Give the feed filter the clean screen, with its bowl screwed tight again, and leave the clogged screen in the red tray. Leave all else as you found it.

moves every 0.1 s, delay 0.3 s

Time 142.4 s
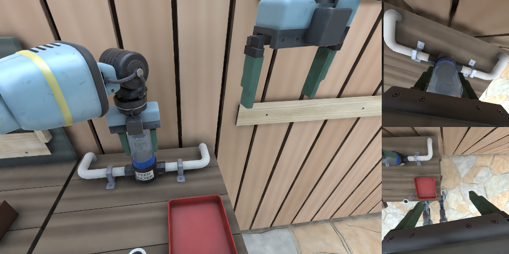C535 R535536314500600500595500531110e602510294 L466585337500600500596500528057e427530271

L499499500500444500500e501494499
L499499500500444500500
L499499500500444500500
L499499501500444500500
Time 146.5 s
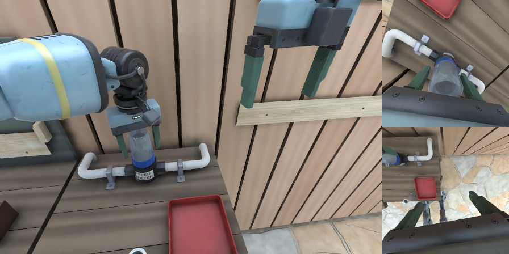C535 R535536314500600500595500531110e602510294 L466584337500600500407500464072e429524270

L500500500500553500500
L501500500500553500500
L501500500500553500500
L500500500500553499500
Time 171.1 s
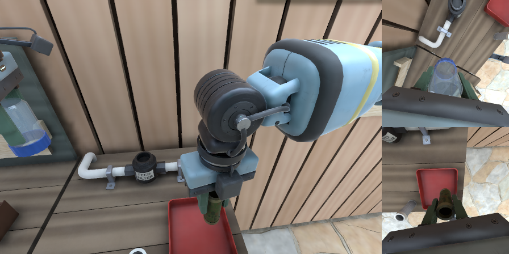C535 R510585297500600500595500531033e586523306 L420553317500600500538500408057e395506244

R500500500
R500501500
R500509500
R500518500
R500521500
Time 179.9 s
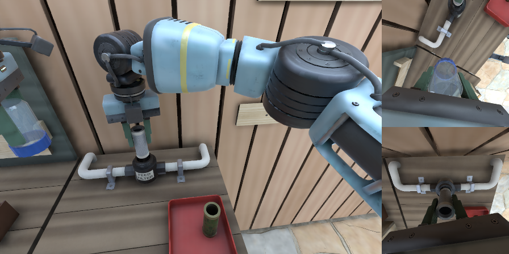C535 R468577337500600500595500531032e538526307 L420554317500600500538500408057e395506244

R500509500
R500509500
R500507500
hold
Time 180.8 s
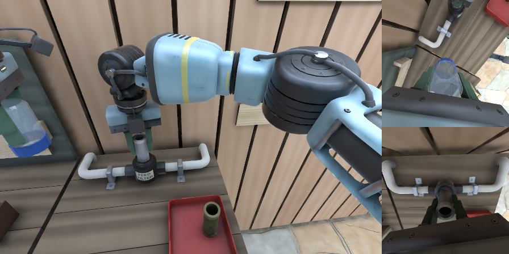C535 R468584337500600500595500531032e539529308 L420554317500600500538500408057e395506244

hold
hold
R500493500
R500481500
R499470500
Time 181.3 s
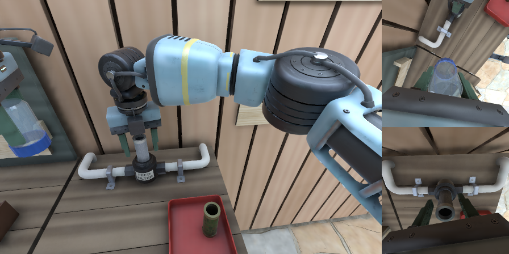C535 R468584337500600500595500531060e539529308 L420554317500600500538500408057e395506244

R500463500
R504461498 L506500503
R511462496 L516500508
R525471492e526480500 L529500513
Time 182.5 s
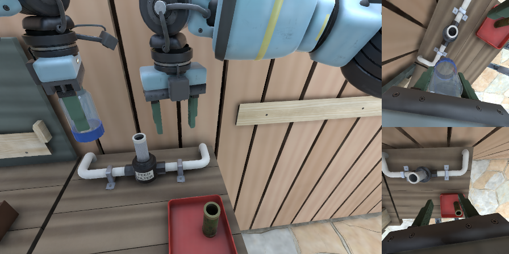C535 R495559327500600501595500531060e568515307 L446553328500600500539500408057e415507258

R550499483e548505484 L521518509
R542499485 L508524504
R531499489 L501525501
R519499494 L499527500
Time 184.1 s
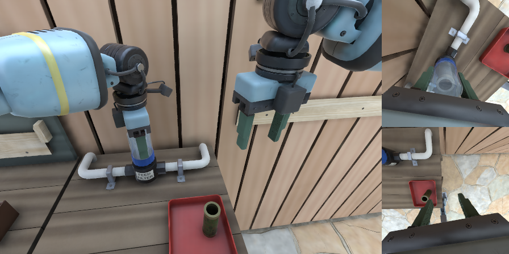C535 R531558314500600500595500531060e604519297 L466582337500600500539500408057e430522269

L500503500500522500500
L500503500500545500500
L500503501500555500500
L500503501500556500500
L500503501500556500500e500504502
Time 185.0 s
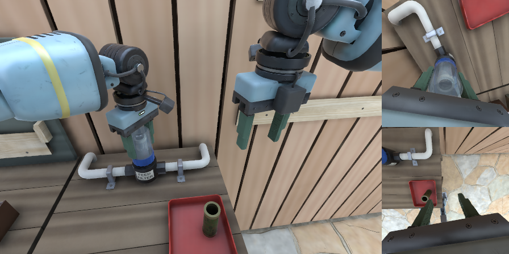C535 R531558314500600500595500531060e604519297 L466582337500600500441500420057e429525270

L501503501500555500500
L501503501500556500500
L501503501500556500500
L501503501500556500500
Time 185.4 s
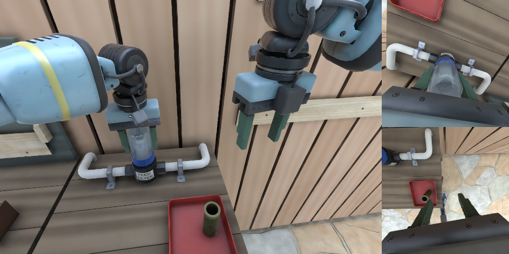C535 R531558314500600500595500531060e604519297 L466582337500600500401500488057e428527270

L501503501500556500500
L501503501500556500500
L501503501500556500500e501502501
L501503501500556500500
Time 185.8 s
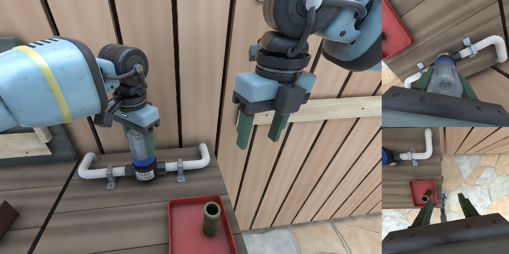C535 R531558314500600500595500531060e604519297 L466583337500600500423500564057e427529271

L502503501500556500500
L502503501500556500500
L502503501500556500500
L501503501500556500500
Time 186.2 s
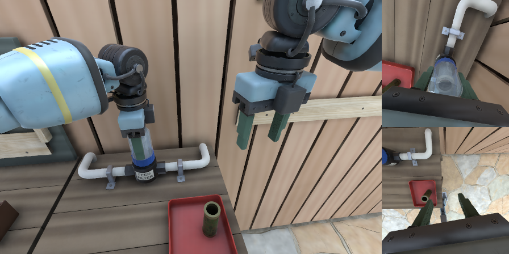C535 R531558314500600500595500531060e604519297 L466582337500600500494500600057e427530271

L501503500500556500500
L501503500500556500500
L501503500500552500500
L501503500500534500500
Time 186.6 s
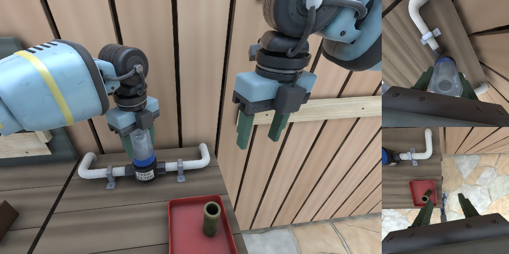C535 R531558314500600500595500531060e604518297 L466583337500600500569500573057e426532271

hold
hold
hold
L501503500500501500515
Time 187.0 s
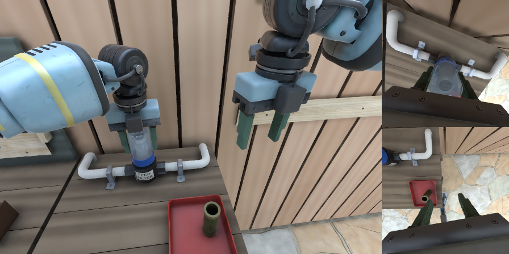C535 R531558314500600500595500531060e604518297 L466583337500600500598500522057e426534271

hold
hold
hold
L500499500500488500500
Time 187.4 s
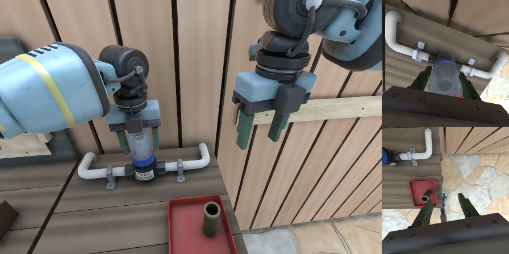C535 R531558314500600500595500531060e604518297 L466583337500600500598500521071e426534271

L500499500500467500500
L500500500500453500500e501495500
L500500500500448500500
L500499500500447500500
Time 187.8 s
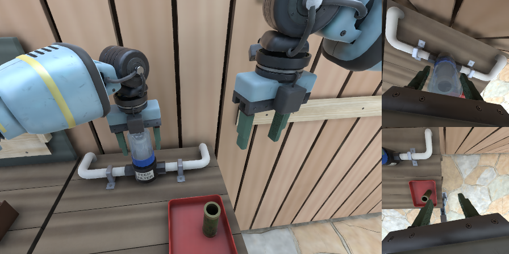C535 R531558314500600500595500531060e604518297 L466583337500600500594500533072e426534271

L500500500500447500500
L500500500500448500500
L500500500500448500500
L500500500500447500500
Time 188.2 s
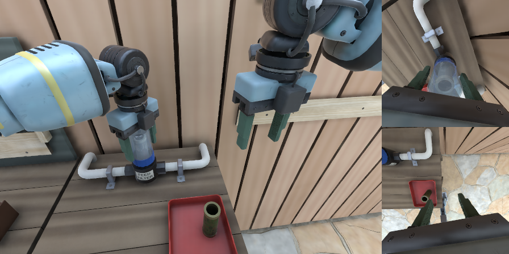C535 R531558314500600500595500531060e604518297 L466583337500600500545500589072e427532271

L500500500500447500500e501493498
L500500500500448500500
L500499500500448500500
L500500500500447500500
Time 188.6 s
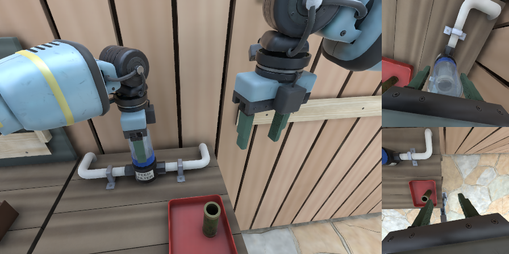C535 R531558314500600500595500531060e604518297 L466583337500600500468500595072e427531271

L500500500500448500500
L501500500500447500500
L501499500500447500500
L500499500500447500500
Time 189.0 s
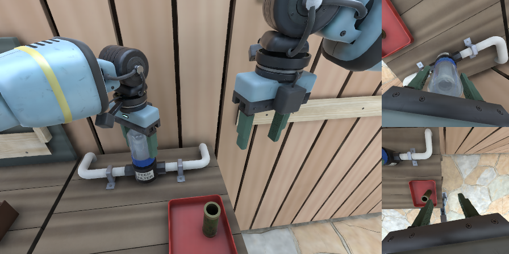C535 R531558314500600500595500531060e604518297 L466583337500600500411500545072e427529271

L499500500500448500500
L500500500500448500500
L500500500500447500500
L500500500500447500500
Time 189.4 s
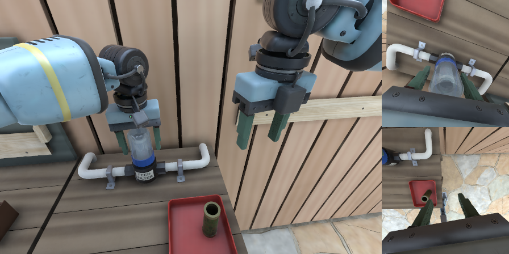C535 R531558314500600500595500531060e604518297 L466583337500600500405500469072e428528270

L500500500500447500500e504492499
L500500500499448500500
L500499500499447500500
L500500500500459500500
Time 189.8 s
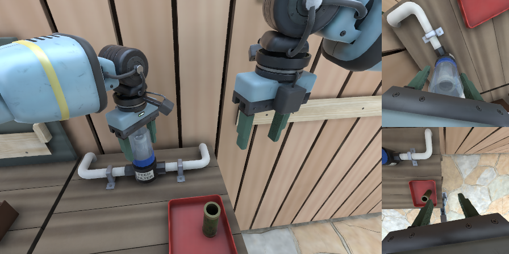C535 R531558314500600500595500531060e604518297 L466583337500600500454501411072e428526270

L500500500500480500500
L500500500500495500500
hold
L500500500
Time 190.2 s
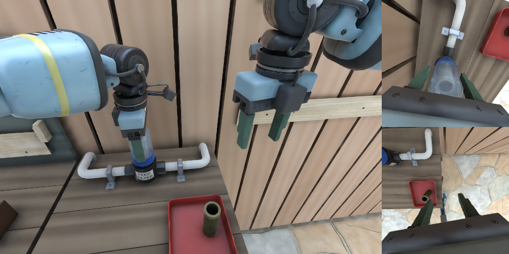C535 R531558314500600500595500531060e604518297 L467583337500600500518500402072e429523269

L500500500500500500460
L500500500500500500460
L500500500500500500460
L500500500500500500460
L500500500500500500490
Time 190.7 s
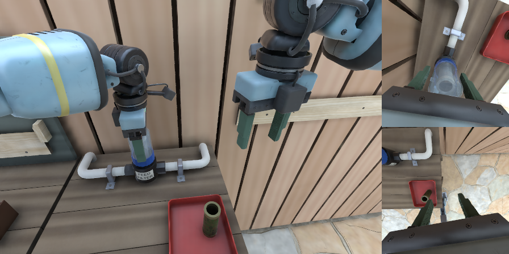C535 R531558314500600500595500531060e604518297 L467583337500600500519500402071e430523269

L500500500500500500490
L500500500500512500490
L500500501500533500500
L500500501500547500500
L500500501500552500500
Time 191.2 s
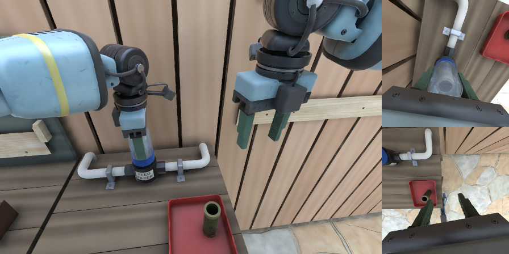C535 R531558314500600500595500531060e604518297 L467583337500600500519500402057e429523269

L500500501500553500500
L500500501500552500500
L500500501500553500500
L500500502500553500500
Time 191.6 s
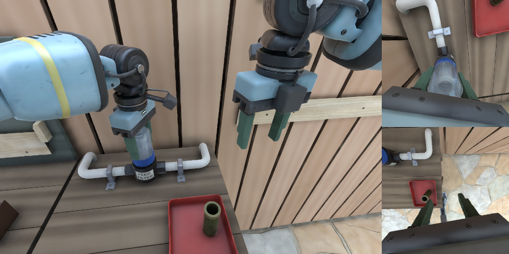C535 R531558314500600500595500531060e604518297 L467583337500600500460500408057e429525270

L500500502500553500500e501503501
L500500502500553500500
L501500502500553500500
L501500502500553500500
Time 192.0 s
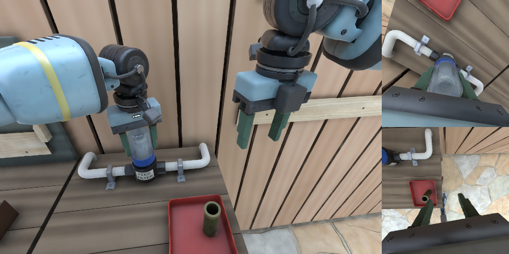C535 R531558314500600500595500531060e604518297 L466583336500600500407500463057e428527270

L501500502500553500500
L501500502500553499500
L502500502500553499500
L502500502500553500500
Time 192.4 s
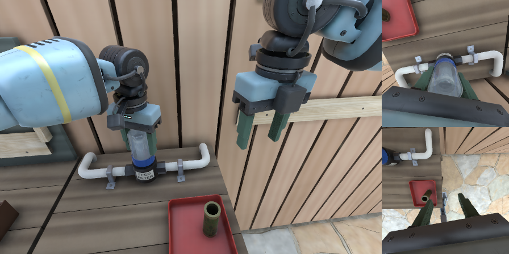C535 R531558314500600500595500531060e604518297 L466583337500600500408500539057e427529271

L502500501500553499500
L502500501500553499500e501500500
L502500501500553500500
L502500501500553500500
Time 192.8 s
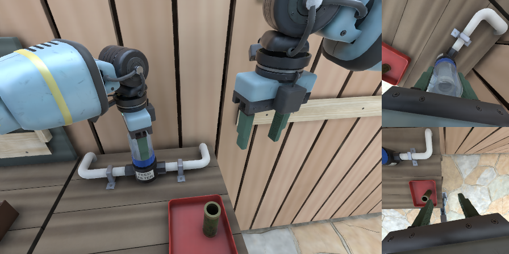C535 R531558314500600500595500531060e604518297 L466583337499600500462500593057e427531271

L502500500500553500500
L502500500500553500500
L502500500500553500500
L502500500500553500500
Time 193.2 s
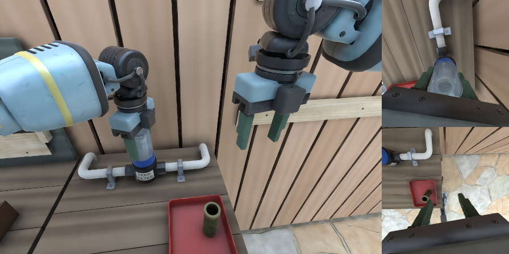C535 R531558314500600500595500531060e604519297 L466584337500600500539500592057e426532271

L502500500500542500500
L502500500500521500500
L501500499500506500500
hold
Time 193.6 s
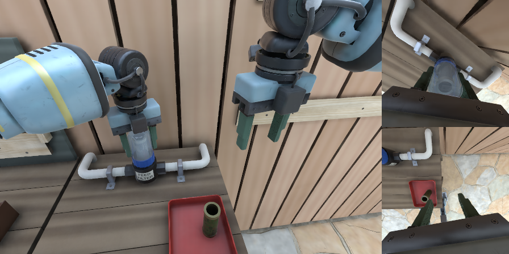C535 R531558314500600500595500531060e604519297 L466584337500600500592500539057e426534271

hold
L501500500500500500516
hold
hold
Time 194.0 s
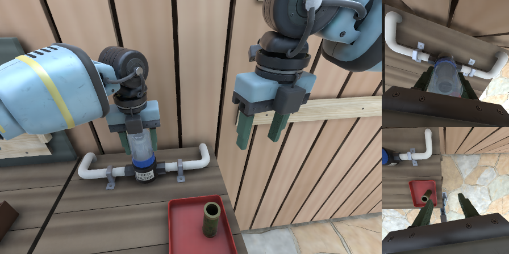C535 R531558314500600500595500531060e604519297 L466584337500600500598500521057e426534271

hold
L500500500500488500500
L500500500500467500500
L500500500500453500500
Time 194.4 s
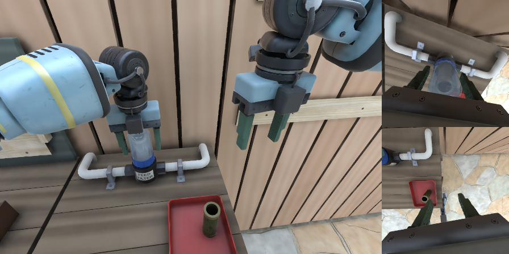C535 R531558314500600500595500531060e604519297 L466584337500600500598500520073e426534271

L500500500500448500500
L500500500500447500500e501494500
L500500500500447500500
L500499500500448500500
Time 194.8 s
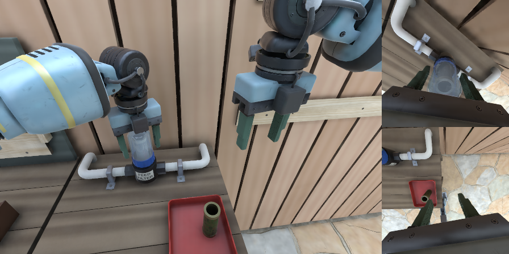C535 R531558314500600500595500531060e604519297 L466584337500600500582500558073e426534271

L500500499500448499500
L500500500500447500500
L500500500500447500500
L501500500500448500500
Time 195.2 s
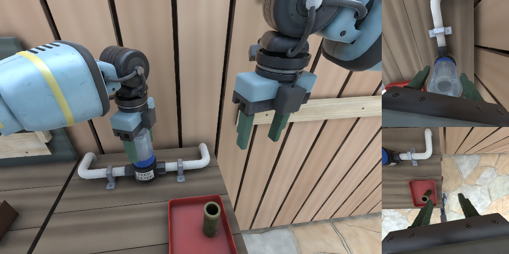C535 R531558314500600500595500531060e604518297 L466583337500600500517500599073e427532271

L500500500500447500500
L500500500500447500500
L500500500500448500500e502493499
L500500500500448500500
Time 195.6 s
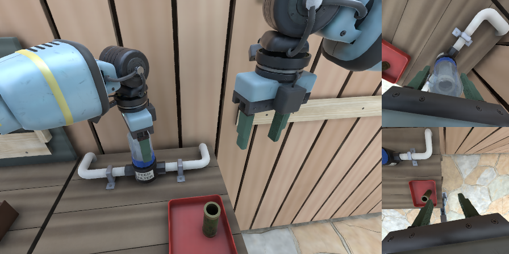C535 R531558314500600500595500531060e604518297 L466583337500600500443500582073e427531271

L500499500500447500500
L500500500500447500500
L500500500500448500500
L500500500500447500500
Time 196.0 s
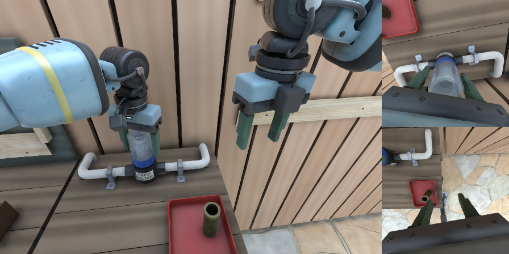C535 R531558314500600500595500531060e604519297 L466584337500600500402500518073e427529271

L500500500500448500500
L500500500500448500500
L500500500500447500500
L500500500500447500500e503493498
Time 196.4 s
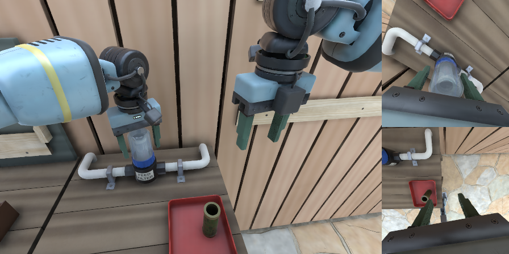C535 R531558314500600500595500531060e604519297 L466584337500600500418500443073e428527270

L500500500500448500500
L500500500500459500500
L500500500500480500500
hold
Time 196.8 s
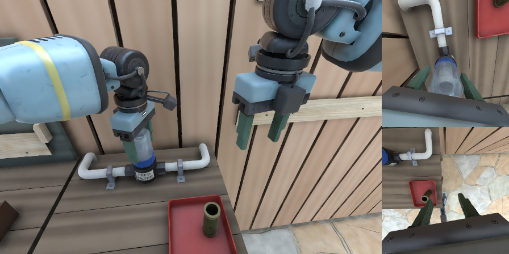C535 R531558314500600500595500531060e604518297 L467583337500600500482500402073e429525270

hold
L500500500500500500460
L500500500500500500460
L500500500500500500460
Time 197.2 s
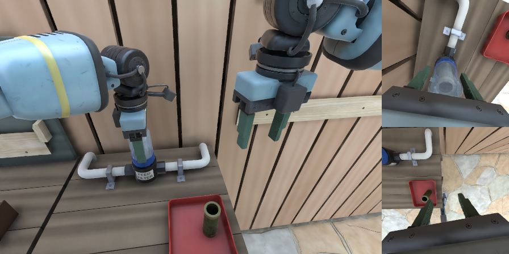C535 R531558314500600500595500531060e604518297 L467583337500600500519500402073e429523269

L500500500500500500460
L500500500500504500490
L500500500500522500490
L500500500500541500490
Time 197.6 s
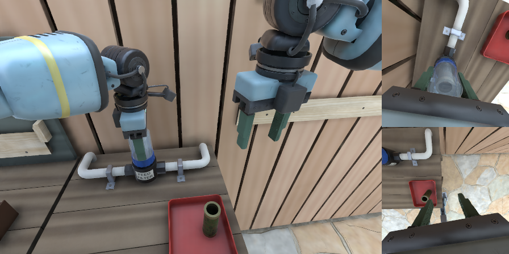C535 R531558314500600500595500531060e604518297 L467583337500600500519500402057e429523269

L500500501500550500500
L500500501500552500500
L500500501500553500500
L500500501500553500500
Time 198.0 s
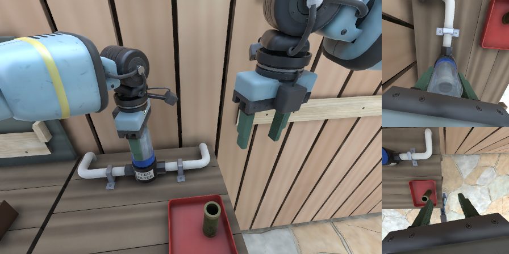C535 R531558314500600500595500531060e604518297 L467583337500600500488500401057e429524270

L500500501500553500500
L500500502500552500500e501502501
L500500502500552500500
L500500502500553500500
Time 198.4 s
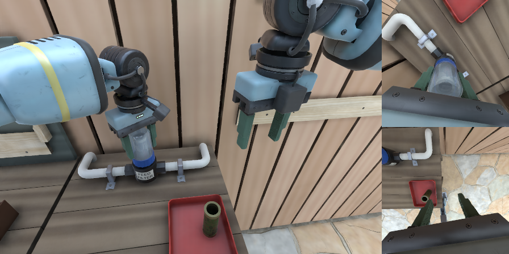C535 R531558314500600500595500531060e604518297 L467583336500600500421500438056e427527270

L501500502500553500500
L501500502500553500500
L501500502500553500500
L501500502500552500500
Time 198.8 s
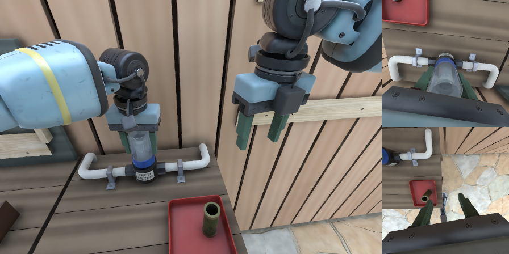C535 R531559314500600500595500531060e604519297 L466584337500600500401500511056e427529271

L502500502500553500500
L502500502500553500500
L502500501500553500500
L502500501500553500500
